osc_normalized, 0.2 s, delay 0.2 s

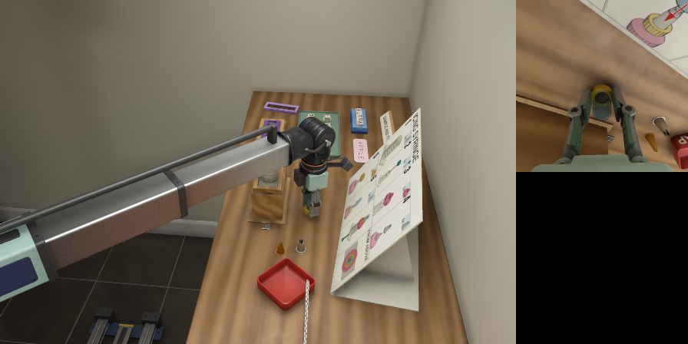R 666 -723 26, 0 1 -100, -91 -41 0, 32. Camera -303 -692 895, 78 9 -62, 10 -100 -2

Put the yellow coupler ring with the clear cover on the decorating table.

[0.000, 0.000, 0.000, 0.000, 0.000, 0.000, 0.08]
